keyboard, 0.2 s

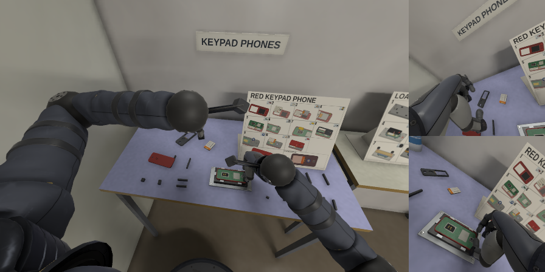R 145 503 307, -11 99 1, 15 0 99, 5, tips 18 32 107, 18 62 108, 6 43 74, -10 40 66, -21 39 59. L -12 330 371, 7 97 24, 12 23 -97, 28, tips 16 -17 107, 16 -77 108, 6 -44 74, -10 -40 66, -22 -39 59. Base. Head 17 45. Camera 552, 0 71 70, 100 0 0

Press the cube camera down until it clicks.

R> d1 f5 l3 x5 thumb 0 5 1 index 0 -4 0
